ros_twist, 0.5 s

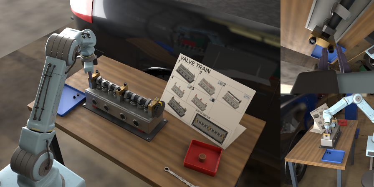R 584 209 190, 1 0 -100, -72 -70 0, 21. Base. Camera -224 -666 1030, 63 44 -64, 57 -82 0

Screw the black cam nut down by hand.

twist: {linear: {x: -0.020, y: 0.004, z: 0.001}, angular: {x: 0.00, y: 0.01, z: 2.11}}
gripper: {position: 0.021}
cmd_vel: {linear: {x: 0.000, y: 0.000}, angular: {z: 0.000}}
